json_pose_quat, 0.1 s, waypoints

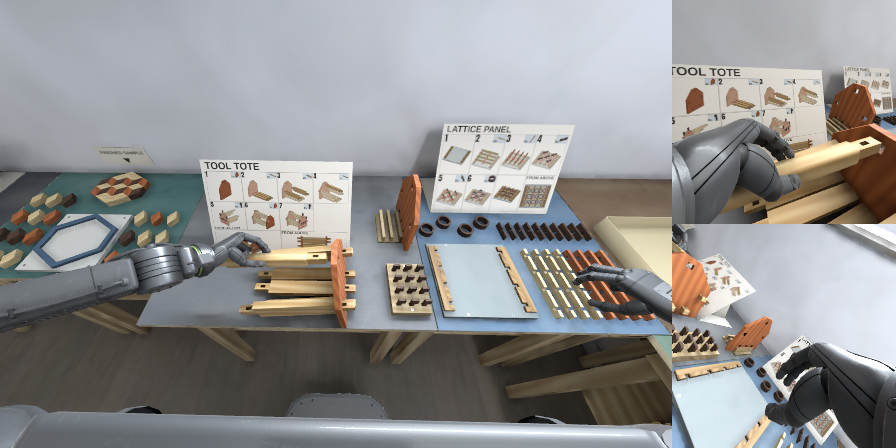R 332 -480 226, 38 18 -91, 82 38 42, 31, tips 13 17 104, 20 61 106, 5 61 105, -8 34 55, -18 32 50. L 420 176 186, 1 -71 -71, -100 0 -1, 20, tips 13 -23 104, 21 -54 106, 6 -56 106, -8 -34 49, -18 -33 47. Base. Camera 128 1 671, 63 1 -78, 2 -100 0
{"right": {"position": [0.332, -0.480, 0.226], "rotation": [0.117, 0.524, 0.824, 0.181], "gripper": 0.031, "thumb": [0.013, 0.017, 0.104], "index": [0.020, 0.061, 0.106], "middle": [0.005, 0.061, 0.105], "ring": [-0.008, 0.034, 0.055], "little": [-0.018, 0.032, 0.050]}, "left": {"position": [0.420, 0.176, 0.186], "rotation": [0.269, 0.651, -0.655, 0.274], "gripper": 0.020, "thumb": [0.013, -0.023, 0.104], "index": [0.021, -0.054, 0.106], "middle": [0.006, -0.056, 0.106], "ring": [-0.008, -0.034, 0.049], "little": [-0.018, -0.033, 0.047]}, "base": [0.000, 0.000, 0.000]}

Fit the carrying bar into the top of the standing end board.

{"right": {"position": [0.331, -0.480, 0.226], "rotation": [0.119, 0.525, 0.823, 0.180], "middle": [0.006, 0.061, 0.105]}, "left": {"position": [0.421, 0.175, 0.174], "rotation": [0.268, 0.652, -0.655, 0.273], "gripper": 0.004, "thumb": [0.016, -0.051, 0.092], "index": [0.018, -0.042, 0.102], "middle": [0.004, -0.041, 0.099], "little": [-0.017, -0.033, 0.047]}}
